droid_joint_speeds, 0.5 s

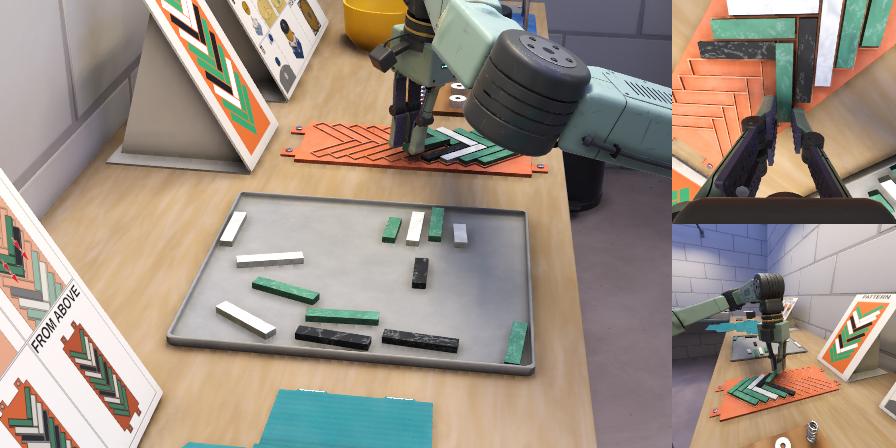R joints -34 108 78 110 74 90 -123, 657 -195 40, 11 -6 -99, -70 70 -12, 14. Torso joints 544. Base. Camera 564 1111 586, 13 -88 -46, -99 -15 1

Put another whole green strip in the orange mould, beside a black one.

[0.02, -0.03, 0.04, -0.04, -0.05, 0.02, 0.01, 1.00, 0.000, 0.000, 0.000, 0.000]
